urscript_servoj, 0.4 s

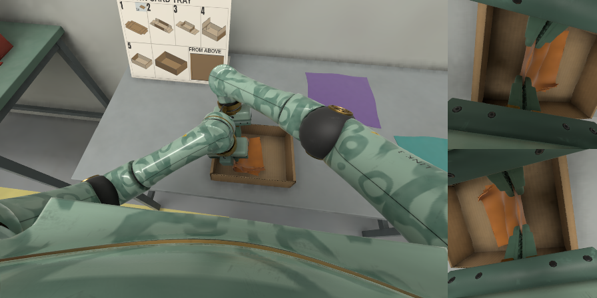R joints 64 -12 -81 39 103 -119 -88, 445 2 834, -27 -23 -93, -2 97 -24, 3. L joints 26 13 -54 105 59 -109 95, 372 5 835, 17 -23 -96, 1 -97 23, 3. Torso joints 383. Base. Head 7 63. Camera 113 8 1400, 45 5 -89, 12 -99 0
servoj([1.1161, -0.2026, -1.4064, 0.6771, 1.7952, -2.0771, -1.5275]) # right
rq_move(247) # right
servoj([0.4485, 0.2228, -0.9408, 1.8337, 1.0229, -1.8998, 1.6530]) # left
rq_move(247) # left
set_torso([0.383])
set_base([0.000, 0.000, 0.0000])
set_head([0.1200, 1.0994])

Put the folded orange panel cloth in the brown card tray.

servoj([1.1058, -0.3218, -1.4166, 0.4441, 1.7042, -1.9569, -1.6780]) # right
rq_move(254) # right
servoj([0.4262, 0.2538, -0.9423, 1.8050, 0.9793, -1.8004, 1.5860]) # left
rq_move(251) # left
